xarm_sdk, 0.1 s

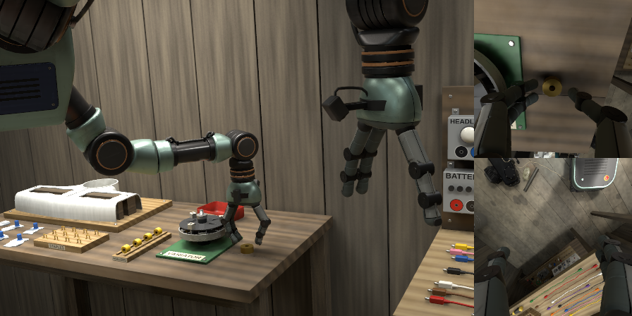R 447 -432 1121, 0 0 -100, 0 100 0, 126, tips 0 -75 146, 12 74 147, -12 74 147. L 543 261 837, 0 0 -100, 63 -78 0, 46, tips 0 32 145, 12 -31 147, -12 -31 147. Base. Camera 28 -981 1323, 37 91 -21, 92 -39 -7
right.set_servo_cartesian([447.3, -431.5, 1120.7, 179.9, -0.1, -180.0])
right.set_gripper_position(850)
right.move_thumb(0.0, -74.9, 145.6)
right.move_index(11.5, 73.6, 146.7)
right.move_middle(-11.5, 73.6, 146.7)
left.set_servo_cartesian([543.4, 260.9, 837.4, -179.9, -0.2, 39.1])
left.set_gripper_position(307)
left.move_thumb(0.0, 31.9, 145.4)
left.move_index(11.5, -30.9, 146.8)
left.move_middle(-11.5, -30.7, 146.8)
base.move(0.0, 0.0, 0.0)

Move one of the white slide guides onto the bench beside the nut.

right.set_servo_cartesian([447.5, -431.7, 1120.6, 179.9, 0.0, -180.0])
left.set_servo_cartesian([542.5, 263.3, 842.5, -179.8, -0.2, 38.1])
left.set_gripper_position(230)
left.move_thumb(0.0, 23.9, 145.4)
left.move_index(11.5, -21.8, 146.8)
left.move_middle(-11.5, -21.7, 146.8)
